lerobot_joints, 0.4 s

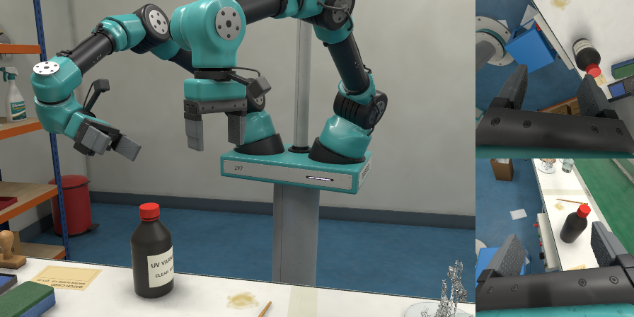R joints 4 52 64 52 74 46, 746 -150 981, 5 94 -35, 93 8 35, 94. L joints -18 53 61 -20 73 -94, 766 94 1023, 0 0 -100, 87 -49 0, 71. Camera 1363 428 1163, -87 -43 -25, -44 90 0
{"right_j1.pos": 4.2, "right_j2.pos": 52.4, "right_j3.pos": 63.8, "right_j4.pos": 52.5, "right_j5.pos": 73.6, "right_j6.pos": 45.9, "right_grip.pos": 100, "left_j1.pos": -18.4, "left_j2.pos": 53.4, "left_j3.pos": 61.3, "left_j4.pos": -20.2, "left_j5.pos": 72.8, "left_j6.pos": -93.7, "left_grip.pos": 76}

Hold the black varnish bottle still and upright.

{"right_j1.pos": 6.9, "right_j2.pos": 59.0, "right_j3.pos": 66.9, "right_j4.pos": 80.2, "right_j5.pos": 65.6, "right_j6.pos": 46.6, "right_grip.pos": 100, "left_j1.pos": -21.4, "left_j2.pos": 66.6, "left_j3.pos": 41.1, "left_j4.pos": -19.2, "left_j5.pos": 80.0, "left_j6.pos": -131.7, "left_grip.pos": 72}
